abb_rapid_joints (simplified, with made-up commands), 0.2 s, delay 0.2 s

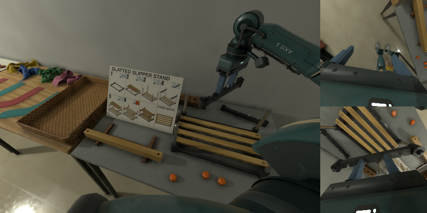R joints 63 80 -45 104 -90 109 12, 387 -441 1116, 0 0 -100, -19 98 0, 57. L joints 117 68 -102 112 -76 98 -136, 400 318 1144, 0 0 -100, 0 -100 0, 110. Torso joints 473. Base. Camera 105 -36 1407, 67 -32 -67, -43 -90 0
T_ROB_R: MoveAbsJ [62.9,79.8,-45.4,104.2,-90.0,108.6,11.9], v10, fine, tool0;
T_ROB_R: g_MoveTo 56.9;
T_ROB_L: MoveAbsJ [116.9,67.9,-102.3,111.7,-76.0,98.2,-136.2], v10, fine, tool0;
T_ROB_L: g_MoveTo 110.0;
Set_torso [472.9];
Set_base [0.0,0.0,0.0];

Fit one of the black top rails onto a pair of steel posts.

T_ROB_R: MoveAbsJ [64.9,67.9,-48.9,102.6,-95.4,108.8,2.2], v300, fine, tool0;
T_ROB_R: g_MoveTo 46.1;
T_ROB_L: MoveAbsJ [116.8,68.1,-102.4,111.8,-76.1,98.0,-136.3], v10, fine, tool0;
Set_torso [474.3];
Set_base [0.0,0.1,0.0];
